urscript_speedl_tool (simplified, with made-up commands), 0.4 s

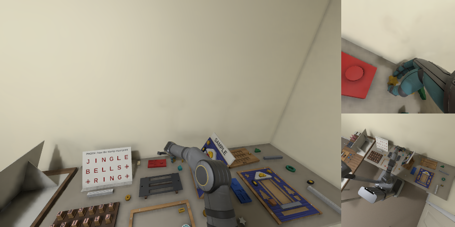R 20 623 621, 0 100 0, 30 0 95, 28, tips 13 19 104, 20 60 106, 5 60 105. Base. Camera 642, 0 39 92, 100 0 0

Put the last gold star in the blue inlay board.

speedl(in_tool([0.000, 0.001, 0.002, 0.00, 0.00, 0.00]), a=5)
rq_move(240)
set_thumb([0.003, 0.031, -0.008])
set_index([-0.002, -0.018, -0.005])
set_middle([0.000, -0.016, -0.005])
set_base([0.000, 0.000, 0.000])
